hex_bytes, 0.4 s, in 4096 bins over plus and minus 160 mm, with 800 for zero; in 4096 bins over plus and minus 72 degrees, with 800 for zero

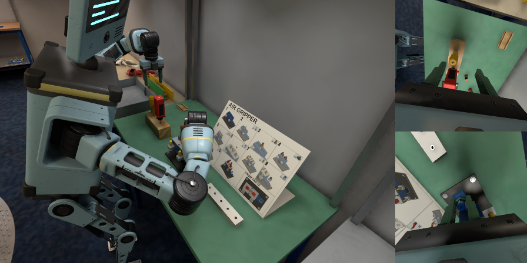R 10 655 693, -1 100 0, -97 -1 -26, 24. L -216 463 1074, 0 100 0, 84 0 54, 69. Base. Camera 1578, 2 58 81, 100 -3 0

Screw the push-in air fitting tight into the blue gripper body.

8008008007FF7FB802A858008008008008008005E4800800800
